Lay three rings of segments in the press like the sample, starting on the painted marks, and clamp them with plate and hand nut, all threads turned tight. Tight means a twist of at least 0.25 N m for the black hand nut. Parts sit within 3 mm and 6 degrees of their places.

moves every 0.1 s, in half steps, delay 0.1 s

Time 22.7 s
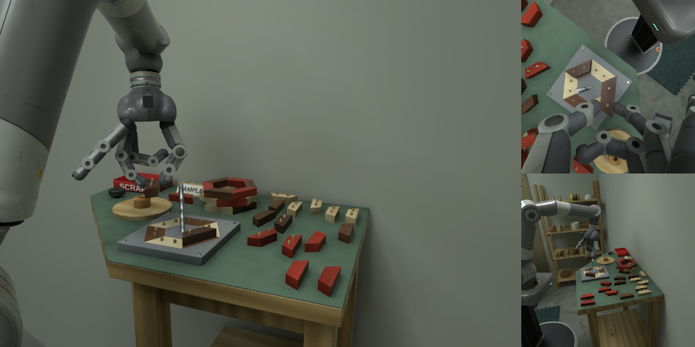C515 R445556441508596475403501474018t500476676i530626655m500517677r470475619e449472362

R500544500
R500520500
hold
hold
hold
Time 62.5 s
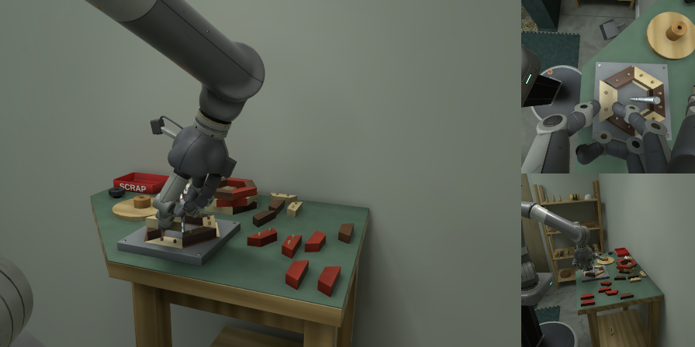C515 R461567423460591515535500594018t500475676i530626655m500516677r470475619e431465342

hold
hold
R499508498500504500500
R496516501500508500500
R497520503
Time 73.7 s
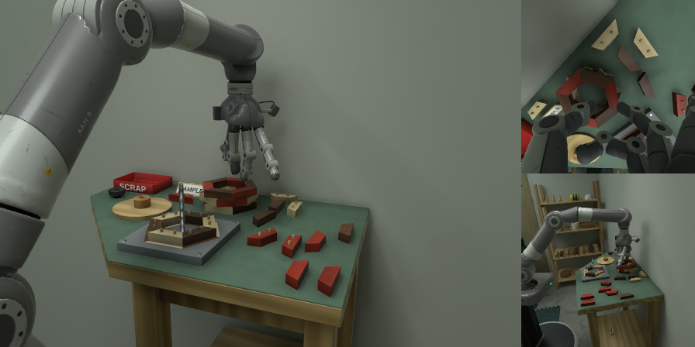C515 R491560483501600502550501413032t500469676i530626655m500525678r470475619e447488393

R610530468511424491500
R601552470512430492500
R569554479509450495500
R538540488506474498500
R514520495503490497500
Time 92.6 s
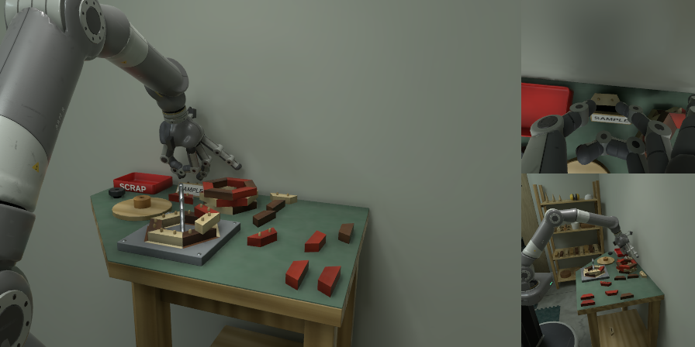C515 R451571518512591540596500471033t500467676i530626655m500523678r470475619e430487395

hold
Rt500486500m500508500
Rt500480501m500510501
Rt500480500
Rt500485499m500510500
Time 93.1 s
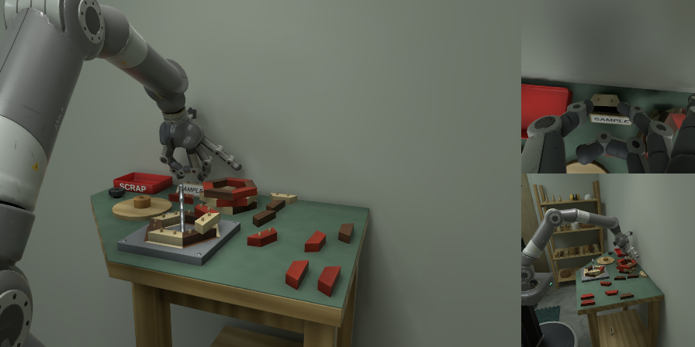C515 R451572519512591540596500471046t500459676i530626655m500528678r470475619e429487395

Rt500491499m500510500
Rm500510500
Rm500510500
Rm500509499
hold
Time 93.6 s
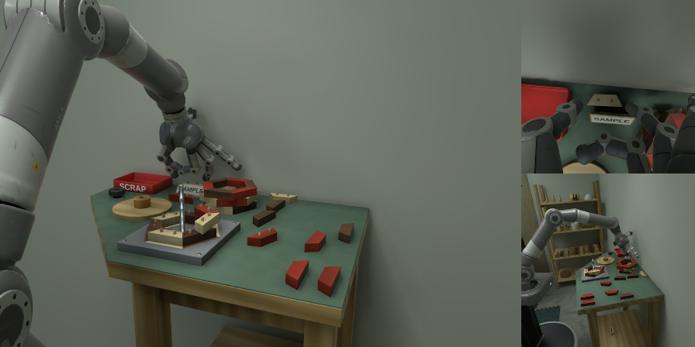C515 R451572519512591540596500471075t500444676i530626655m500542679r470475619e429487395

hold
hold
Rm500501500
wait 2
R500508500
R498516501
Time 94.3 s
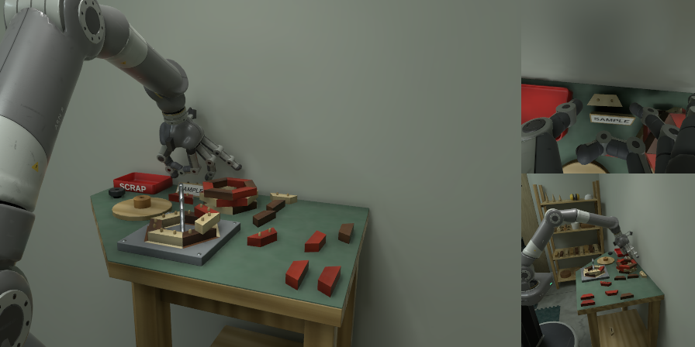C515 R451572519512591540596500471081t500444676i530626655m500548678r470475619e429487395

R498522501
R499524498
R499522498
R500518500
R500510500
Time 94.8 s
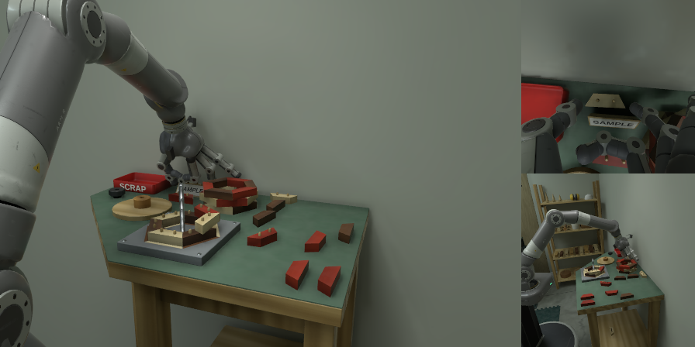C515 R451578519512591540596500471081t500444676i530626655m500548678r470475619e429488397

R500504500
hold
hold
Rt500504500m500490500
R502500499
Rm500490500
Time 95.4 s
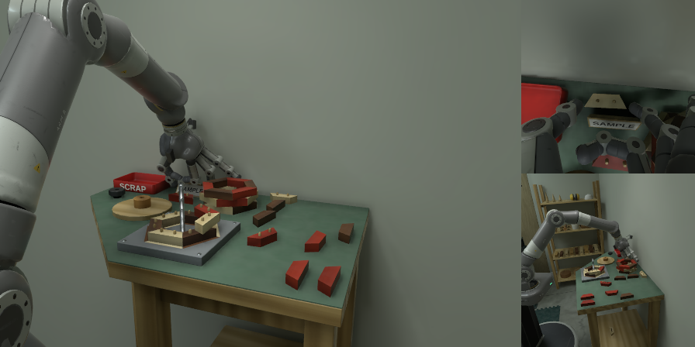C515 R451579519512591540596500471077t500445676i530626655m500545678r470475619e429488397

Rm500491500
Rt500503500m500491500
Rt500504500
Rt500506500
Rt500507500
Rt500509500
Rt500510500
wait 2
Re511498498
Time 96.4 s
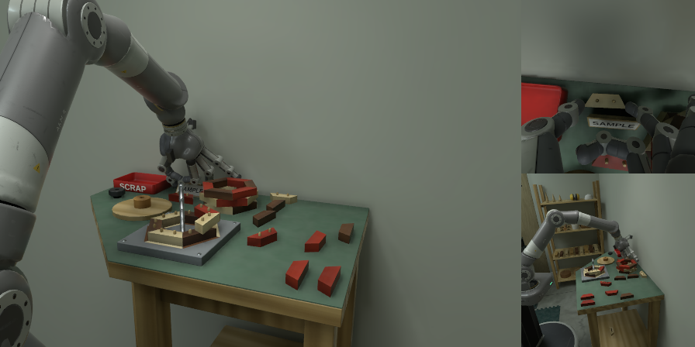C515 R451579519512591540596500471069t500448676i530626655m500540679r470475619e429488397

Re526500496
Re533500495
Re534502497
R500502500e534502497
Re534504497
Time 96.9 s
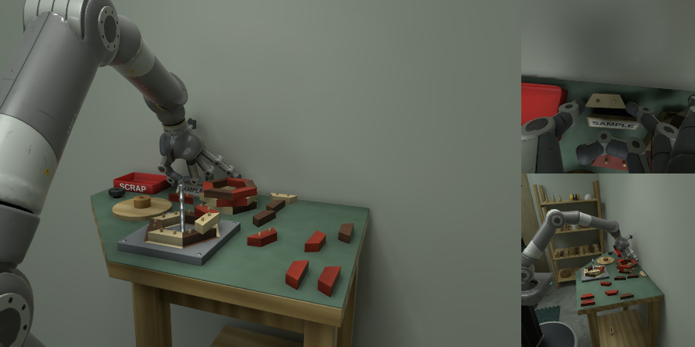C515 R451579519513591540596500471069t500448676i530626655m500541679r470475619e436488396

Re534506497
Re536506498
Re536508498
Re536508498
Re536510498
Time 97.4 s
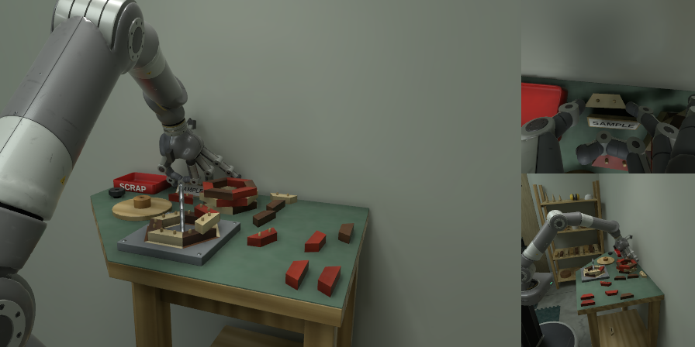C515 R451579519513591540596500471069t500448676i530626655m500541679r470475619e445490396

Re537512500
Re538514498
Re537516500
Re537518500
Re538520501
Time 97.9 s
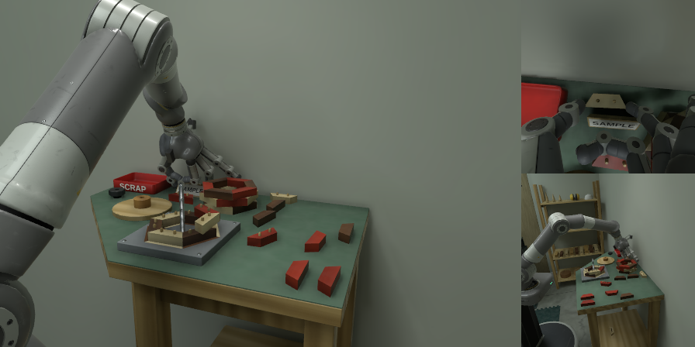C515 R451579519513591540596500471069t500448676i530626655m500541679r470475619e455493396

Re538522501
Re538522501
Re537524502
Re538528504
Re538532504
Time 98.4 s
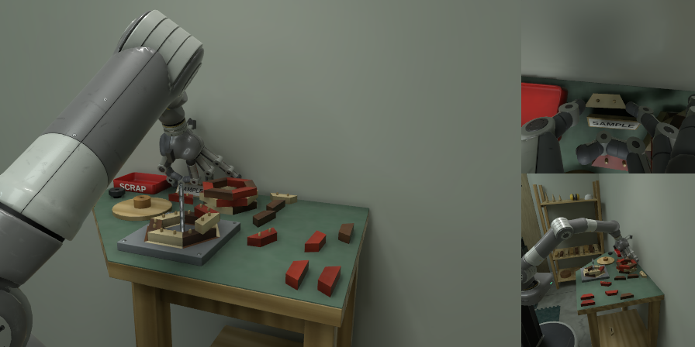C515 R451579519513591540596500471069t500448676i530626655m500541679r470475619e465499396

Re535532504
Re534534505
Re533536508
R500494500e522526504
R500484500e507508499
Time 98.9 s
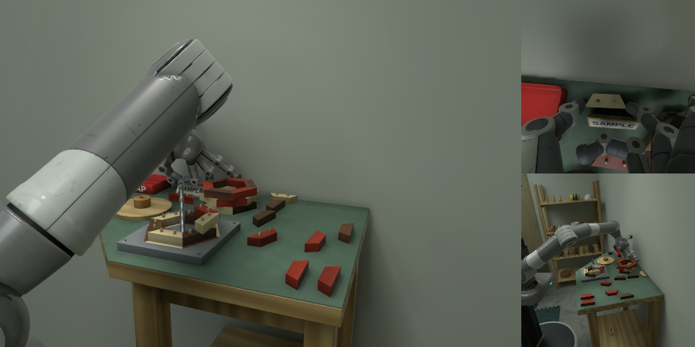C515 R451579519512591540596500471069t500448676i530626655m500541679r470475619e474508398

R498456491e495484488
R497422479500502500500e489462475
R498392446500510500500e489438448
R498380406500518500500e490418416
R494382378500520500500e487410394
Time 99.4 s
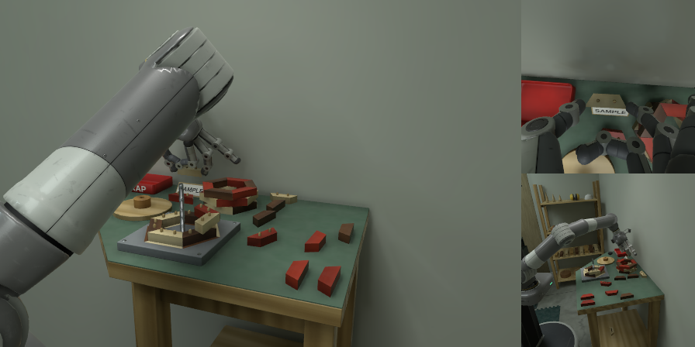C515 R451563513514591540595500468069t500449676i530626655m500541679r470475619e474501391

R493394368500522500500e481414384
R494426369497522500500e485434388
R494464375496522501500e510470409
R495488379496522501500e542502426
R497500372497522500500e550512427
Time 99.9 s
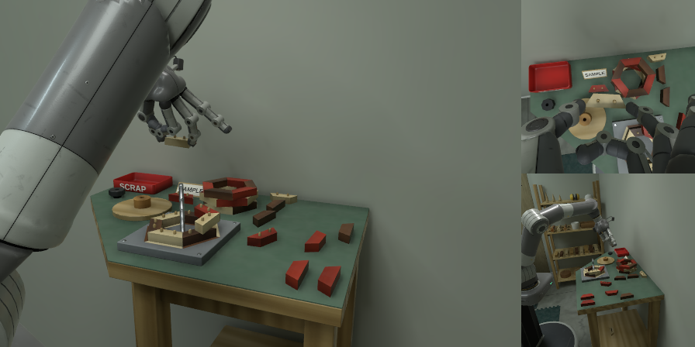C515 R450539478522590538586501449069t500449676i530626655m500541679r470475619e473482361

R496516365497524500500e538506416
R495546364497524500500e530508416
R495576366496524501500e533516423
R497594372496524501500e537524433
R497590391496520501500e536530453
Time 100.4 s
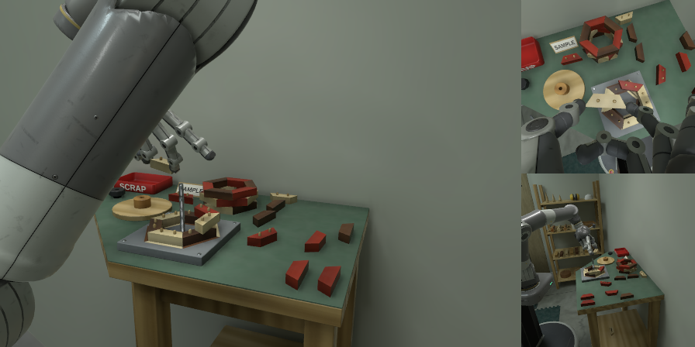C515 R449548442529590532573501432069t500449676i530626655m500541679r470475619e485486339

R496566429497512500500e531528478
R497538463498506501500e519518494
R498518486e508506501
Re500500503
R500500500
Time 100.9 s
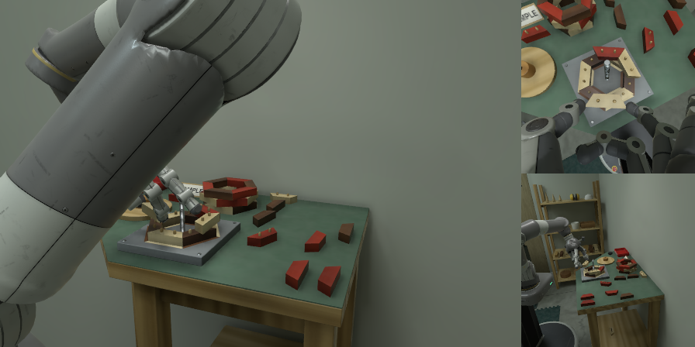C515 R448563425532590529566501425069t500449676i530626655m500541679r470475619e492492332

hold
R502502499497502500500
R501512502
R500518503
R501520502
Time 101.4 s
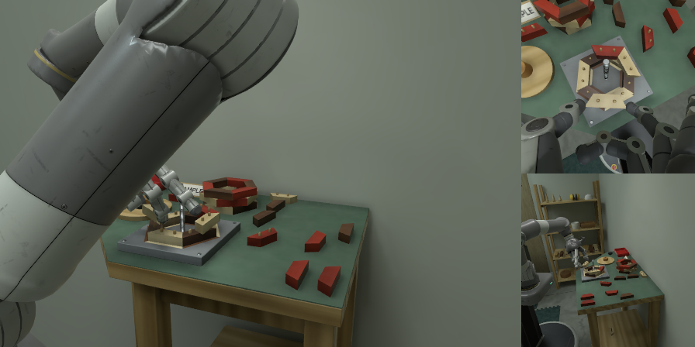C515 R448564425532591527565500424069t500449676i530626655m500541679r470475619e491491333

R500520500
R500518500
R500514500
R500510500
R498506501
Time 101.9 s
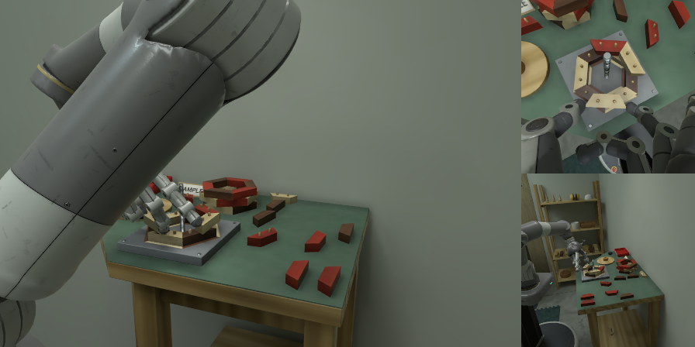C515 R448569425532591527565500424069t500449676i530626655m500541679r470475619e492492334

Rt500495499
R500502500t500491499
Rt500488499
Rt500489499
Rt500492499m500512500
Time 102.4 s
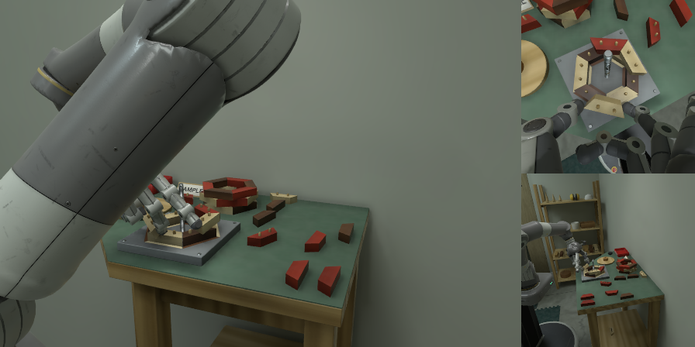C515 R448570426532591527565499424066t500444675i530626655m500534678r470475619e492492335

Rt500499500m500512501
Rt500503501m500512501
Rt500505501m500507500
Rm500505499
hold
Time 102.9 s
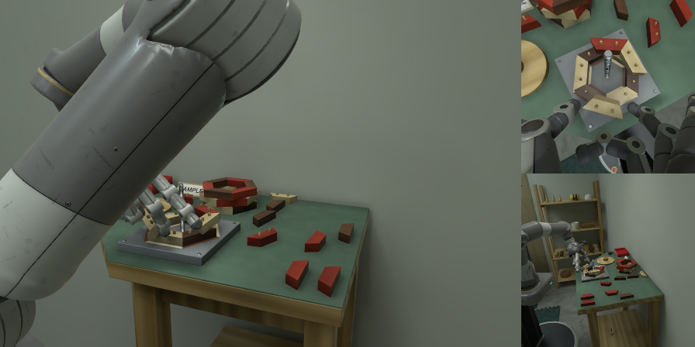C515 R448570426532591527565500424081t500441675i530626655m500545679r470475619e492492335

hold
hold
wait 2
R499480498
R499458498
R499450498
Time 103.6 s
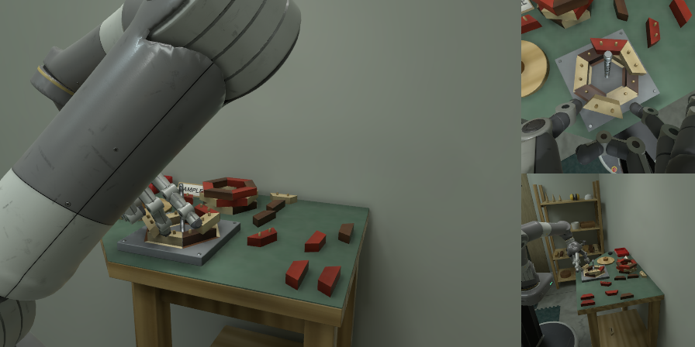C515 R448568426532591527565500424083t500443676i530626655m500549678r470475619e491492334

R500456500
R501474502
hold
R500500500
hold
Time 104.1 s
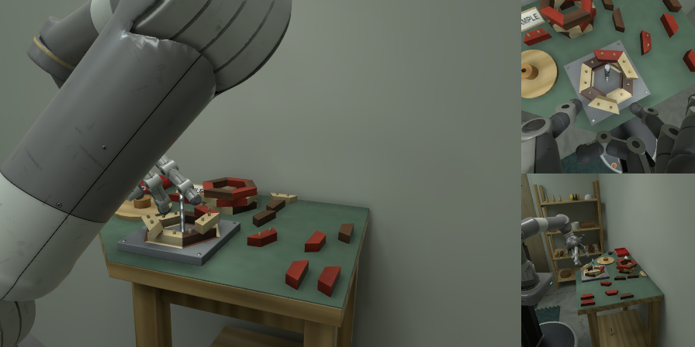C515 R448559426532591527565500424083t500443676i530626655m500549678r470475619e490490331

Rt500507500m500490500
Rm500491501
Rt500506500m500491501
Rm500491501
Rm500491500
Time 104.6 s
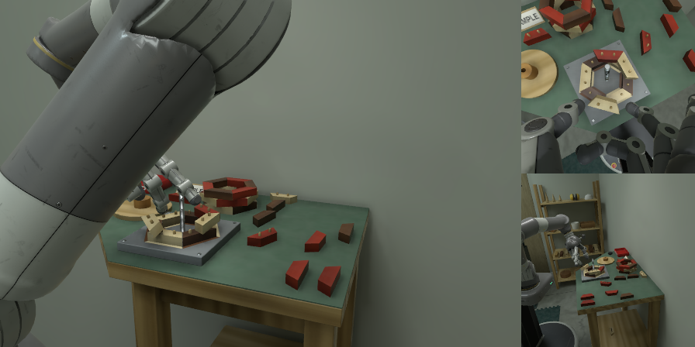C515 R448559425532591527565500424069t500448676i530626655m500541679r470475619e490490331

Rm500490500
Rm500490499
Rm500490499
Rm500491499
hold
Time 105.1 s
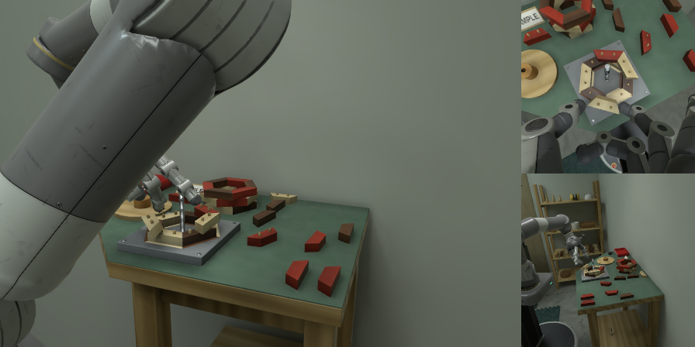C515 R448559425532591527565500424055t500449676i530626655m500527679r470475619e490490331

Rm500496500
hold
hold
R503500500501492502500
R504500499500478503500
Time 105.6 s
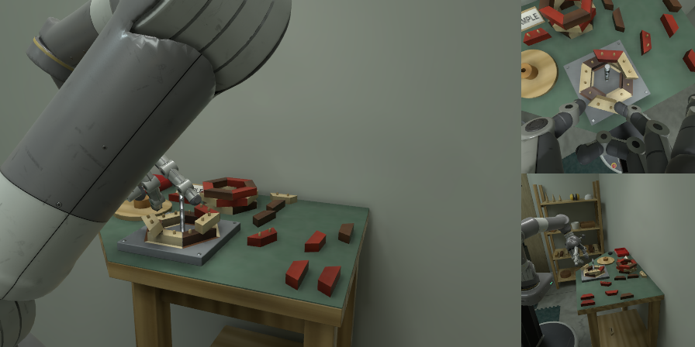C515 R448559426532591528566500425048t500449676i530626655m500521678r470475619e490490331

R510498499495450504500e549554473
R513498502494426505500e563574466
R514500501493420504500e559576467
R514500501491422502500e547566478
R511500504491424502500e538556488
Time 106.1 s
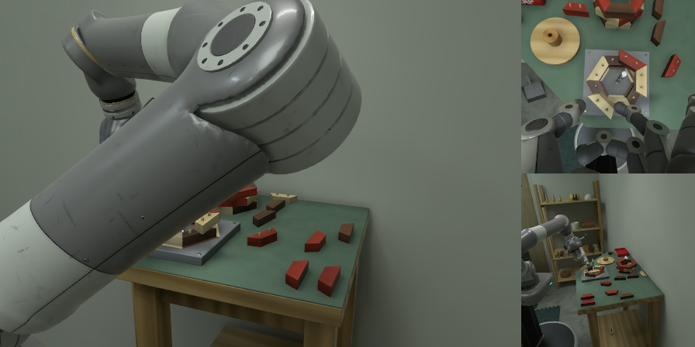C515 R451559426510593535596500473048t500449676i530626655m500521678r470475619e502505324

R512500505492424499500e530544498
R511500504493422498500e522536510
R511502504492422497500e517528517
R512506505492424497500e510516523
R508506503495442497500e506508522
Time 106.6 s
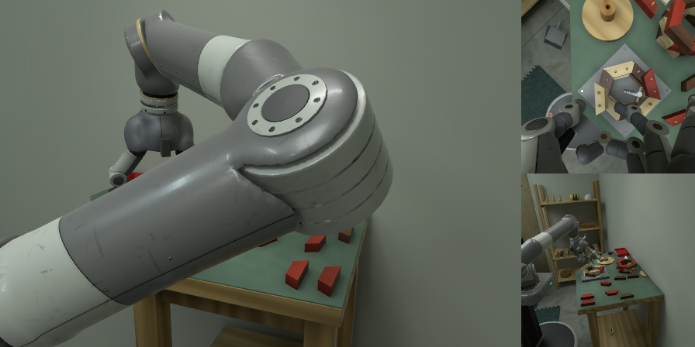C515 R453559427487596526589500545048t500449676i530626655m500521678r470475619e510517325

R504506502497464497500
R502506499499484498500
R500502500
R500500500
hold
hold
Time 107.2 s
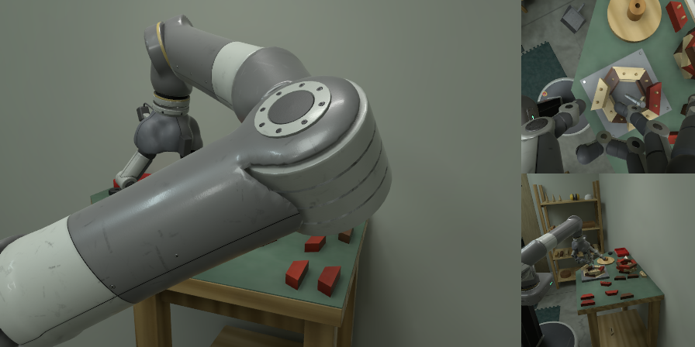C515 R454561427483596520576500565048t500449676i530626655m500521678r470475619e511518328

hold
R498498501
hold
R498500501
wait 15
R500512497499498498500
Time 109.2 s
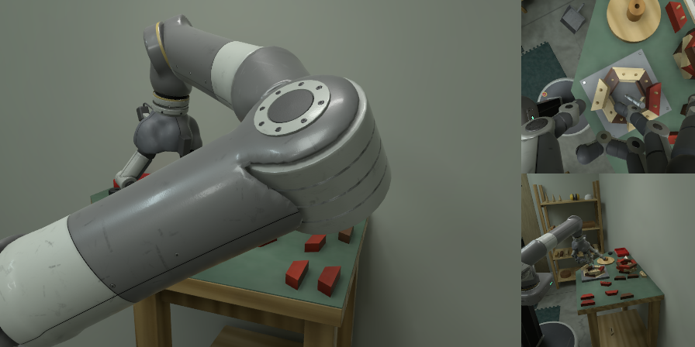C515 R454561427483596520576500565048t500449676i530626655m500521678r470475619e511518328

R500524497
R502528499
R502526499
R500522500
R500520500
